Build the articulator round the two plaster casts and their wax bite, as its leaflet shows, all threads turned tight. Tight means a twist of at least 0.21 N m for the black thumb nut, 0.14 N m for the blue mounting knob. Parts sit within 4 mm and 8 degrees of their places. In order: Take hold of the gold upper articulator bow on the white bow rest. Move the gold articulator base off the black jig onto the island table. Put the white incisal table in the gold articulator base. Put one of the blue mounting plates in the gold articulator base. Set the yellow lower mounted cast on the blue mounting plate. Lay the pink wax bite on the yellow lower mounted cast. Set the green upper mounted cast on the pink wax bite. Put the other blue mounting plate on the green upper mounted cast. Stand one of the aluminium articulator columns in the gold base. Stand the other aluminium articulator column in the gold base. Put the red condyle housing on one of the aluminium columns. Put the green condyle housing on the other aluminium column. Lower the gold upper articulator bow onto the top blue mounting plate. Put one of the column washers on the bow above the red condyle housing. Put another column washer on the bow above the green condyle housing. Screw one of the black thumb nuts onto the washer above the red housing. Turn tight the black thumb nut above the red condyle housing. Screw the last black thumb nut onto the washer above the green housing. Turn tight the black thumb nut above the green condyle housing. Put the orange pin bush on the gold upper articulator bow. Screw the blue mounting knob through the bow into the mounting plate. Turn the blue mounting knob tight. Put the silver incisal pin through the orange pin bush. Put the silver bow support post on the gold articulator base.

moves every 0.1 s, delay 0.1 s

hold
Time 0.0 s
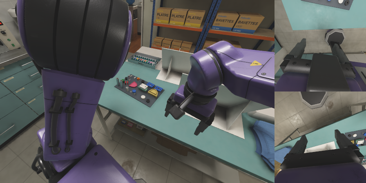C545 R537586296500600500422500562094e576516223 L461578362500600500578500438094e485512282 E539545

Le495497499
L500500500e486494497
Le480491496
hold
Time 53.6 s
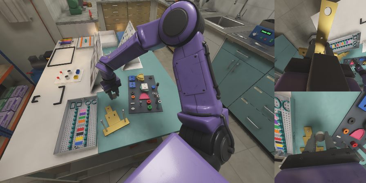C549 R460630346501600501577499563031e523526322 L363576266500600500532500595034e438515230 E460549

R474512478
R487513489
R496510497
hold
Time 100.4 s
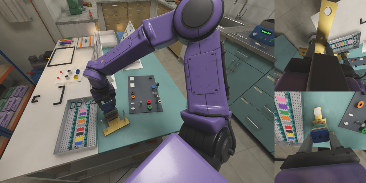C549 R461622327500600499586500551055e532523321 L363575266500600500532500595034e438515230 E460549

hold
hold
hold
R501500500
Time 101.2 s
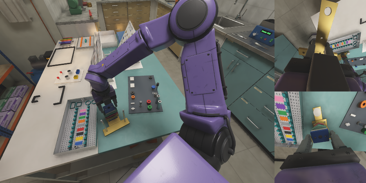C549 R461625327500600499586501551064e531523321 L363576266500600500532500595034e438515230 E460549

hold
R501497500
R503487501
R509476502
R529477506
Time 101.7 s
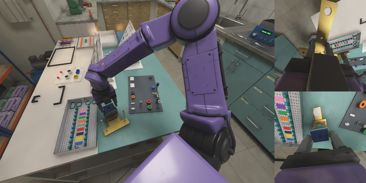C549 R462621327500600499586501551064e533522320 L363576266500600500532500595034e438515230 E460549

R551487511
R568498514e561496494
R572504516500500500468e562499491
R561505513
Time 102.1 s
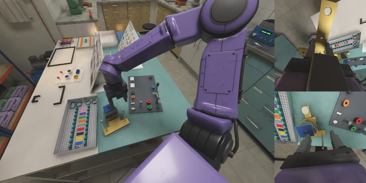C549 R481618332499600499586501551050e552520318 L363575266500600500532500595034e438515230 E460549

R546504509
R534503506
R530503506e531511499
R530503506500499498500e549539515
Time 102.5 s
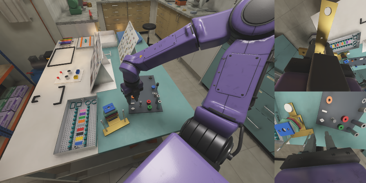C549 R495620335499600499586501551032e565522316 L363576266500600500532500595034e438515230 E460549

R531503506e567576530
R532503508501499499500e571606532
R533504509
R533504509
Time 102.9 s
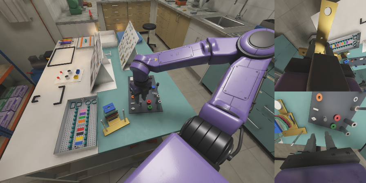C549 R505620337500600499585501553032e587552325 L363575266500600500532500595034e438515229 E460549

R532503507501501499500e527619496
R540504508e521606479
R551505510e522584463
R556506511500502499500e522552457
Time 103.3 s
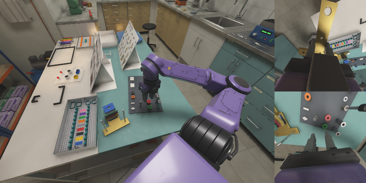C549 R518621340499600500585501553032e597590320 L363575266501600500532500595034e438515230 E460549

R551505510e519529461
R534503506
R518502503
hold
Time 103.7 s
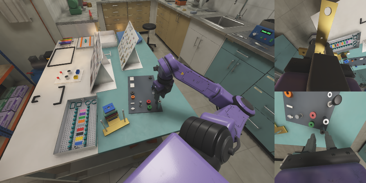C549 R531623343499600500586501551032e602599310 L363575266500600500532500595034e438515230 E460549

R501500501
hold
hold
hold
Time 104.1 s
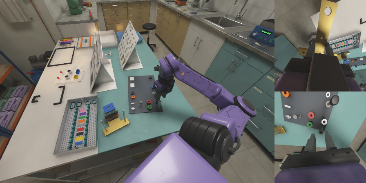C549 R531623343500600500586500551032e602598310 L363575266500600500532500595034e438515230 E460549

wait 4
R500501500
hold
hold
hold
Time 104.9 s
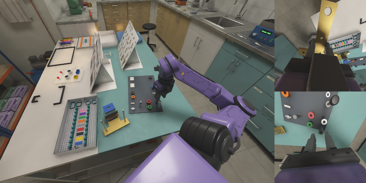C549 R531623343500600500586500551032e602598310 L363575266500600500532500595034e438515230 E460549

R501511499
R503522499
R503532499
R502532500
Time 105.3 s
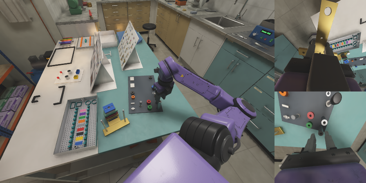C549 R532629343500600500586500551032e603601307 L363575266500600500532500595034e438515230 E460549

R500526500
R500518500
R500510499
hold
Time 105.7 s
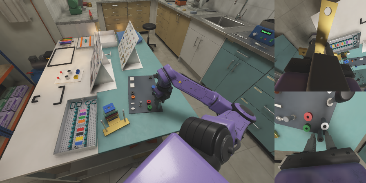C549 R532637343500600500586500551032e603604304 L363575266500600500532500595034e438515230 E460549

hold
hold
R500500500500500500483
hold
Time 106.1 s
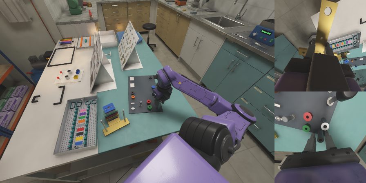C549 R532637343500600500586500551019e603604304 L363575266500600500532500595034e438515230 E460549

hold
hold
R500500500500500500495
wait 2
R500491500
R500480500
R496463498
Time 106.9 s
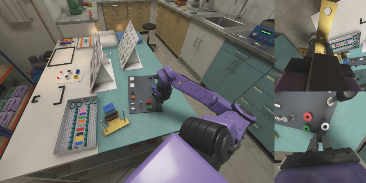C549 R532636343500600500586500551018e603603305 L363575266500600500532500595034e438515230 E460549

R489451495
R474448488e490461537
R459451481e484445545
R447459474e478428547
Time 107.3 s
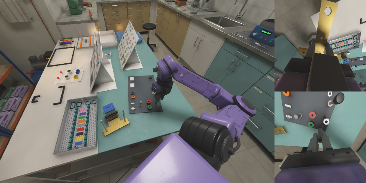C549 R527620341500600500586500551018e600591316 L363575266500600500532500595034e438515230 E460549

R441464472
R439467470
R439468470
R438468470e447427519
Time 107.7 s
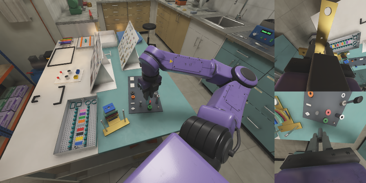C549 R508608332502600501586498552018e588561329 L363575266500600500532500595034e438515230 E460549

R440470471e443441514
R447474474e448457510
R457479479
R471485485
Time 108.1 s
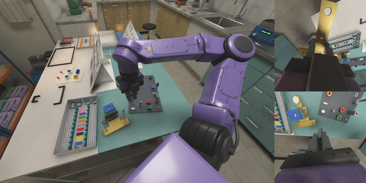C549 R489598322501600500586499551018e570544333 L363576266500600500532500595034e439515230 E460549

R482490491
R491495496
hold
hold
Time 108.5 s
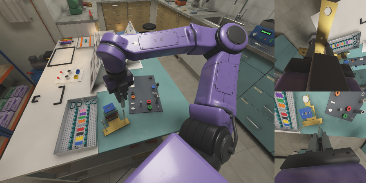C549 R482595319500600500586500551018e565541333 L363575266500600500532500595034e438515230 E460549

hold
hold
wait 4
R500510500
R500520499
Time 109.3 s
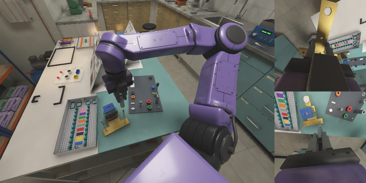C549 R482595319500600500586500551018e565541333 L363576266500600500532500595034e438515230 E460549

R500525499
R500522499
R500517500
R500514500
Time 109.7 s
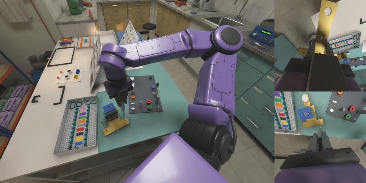C549 R482603319500600500586500551018e564543334 L363576266500600500532500595034e438515230 E460549

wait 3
R501500500
hold
R501501500
R500508500
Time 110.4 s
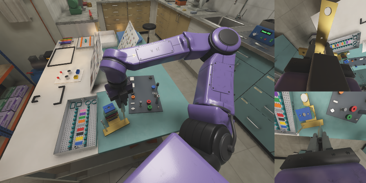C549 R482605319500600500586500551018e564544335 L363575266500600500532500595034e438515230 E460549

R500517500
R500526499
R500532499
R501534499
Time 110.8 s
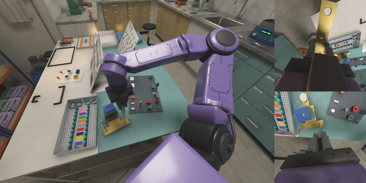C549 R482611319500600500586500551018e563546336 L363575266500600500532500595034e438515230 E460549

R501535500
R501535500
R500535500
R500533500
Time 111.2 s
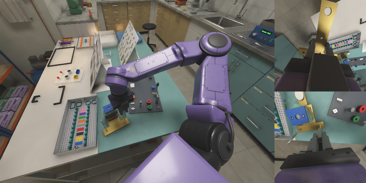C549 R482623319500600500586500551018e561550339 L363575266500600500532500595034e438515230 E460549

R500530499
R500524500
R501517499
R500509500
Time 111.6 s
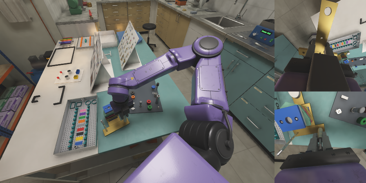C549 R482634319500600500586500551018e559553340 L363576266500600500532500595034e438515230 E460549

hold
hold
hold
R500500500500500500510
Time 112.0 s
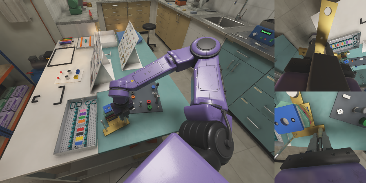C549 R482635319500600500586500551018e558553340 L363575266500600500532500595034e438515230 E460549

hold
hold
R501500500
R501494500
R501483500
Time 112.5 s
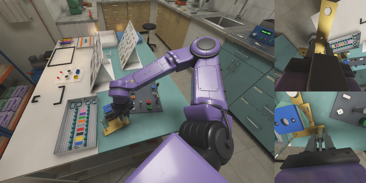C549 R482635319500600500586500551028e559553340 L363576266500600500532500595034e438515230 E460549

R500467500
R500450499
R507446505
R521454514
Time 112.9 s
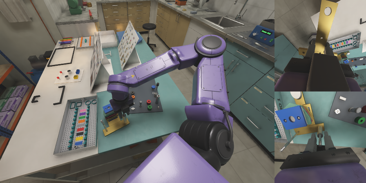C549 R482623319500600500586500551028e563549338 L363576266500600500532500595034e438515230 E460549

R537473525
R549492533
R556506538
R558512540
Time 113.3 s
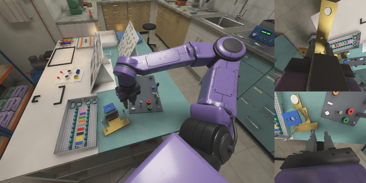C549 R494614328499600500586501551028e581556332 L363576266501600500532500595034e438515230 E460549

R558514539501500499504
R557514539
R556515538 L500499499
R555515537500500498500
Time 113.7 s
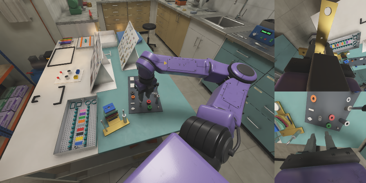C549 R513619342498600500586501551032e596580323 L363575266500600500532500595034e438515230 E460549

R550513532
R540510526
R527506517
R514503509 L500499500
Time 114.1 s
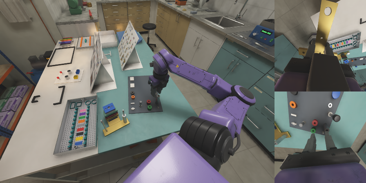C549 R528623352499600500586501551032e601592315 L363575266500600500532500595034e438515230 E460549

hold
R502501501
hold
L500499499
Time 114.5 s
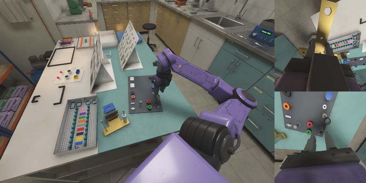C549 R531623354500600500586500551032e601592315 L363575267500600500532500595034e438515230 E460549

hold
hold
R501511500
R502522500
R503532500
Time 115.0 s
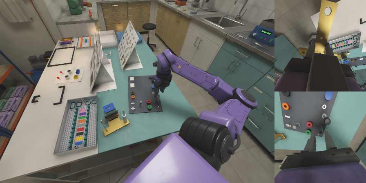C549 R531626354500600500586500551032e601593314 L363575266500600500532500595034e438515230 E460549

R502533499
R501527499
R500519499
R500510500
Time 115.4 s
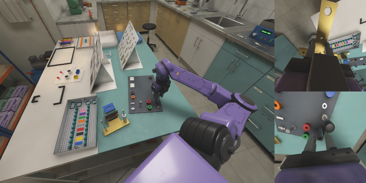C549 R531636354500600500586500551032e602596311 L363575266500600500532500595034e438515230 E460549

hold
hold
hold
R500499500500500500483
hold
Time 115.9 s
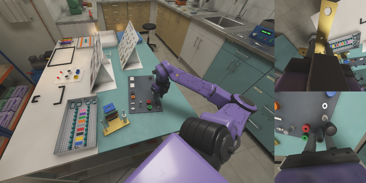C549 R531637354500600500586500551032e602597311 L363575266500600500532500595034e438515230 E460549

hold
hold
hold
R501500499500500500495
